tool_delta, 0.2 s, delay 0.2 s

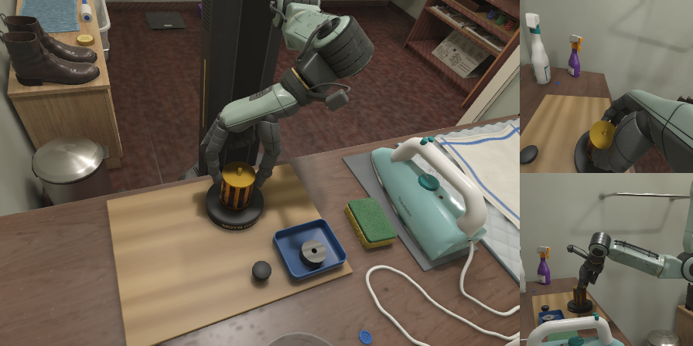R 29 432 375, -3 93 -36, -100 -1 8, 49, tips 20 22 149, 31 90 150, 8 89 150, -13 51 67. Camera 532, 11 74 66, 99 -15 0

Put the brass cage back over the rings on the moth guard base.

R500500500500500500508t500495500i500505500m500506500r500499500
